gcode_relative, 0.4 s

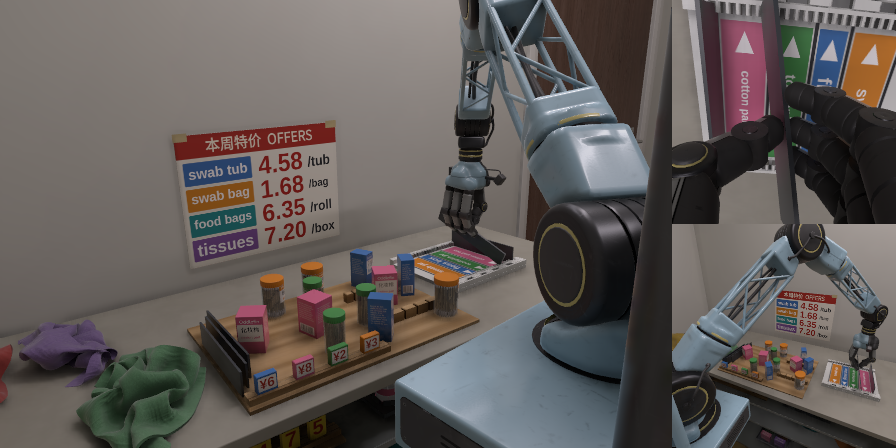R 635 -491 116, 1 1 -100, 3 100 1, 0, tips 0 -11 174, 30 9 178, 0 10 178, -30 10 178. Camera -156 552 499, 76 -58 -28, -61 -79 -4

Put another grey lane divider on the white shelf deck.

G91 G1 X-42.4 Y1.5 Z12.3 A-0.2 B0.5 C-1.2 S0.0
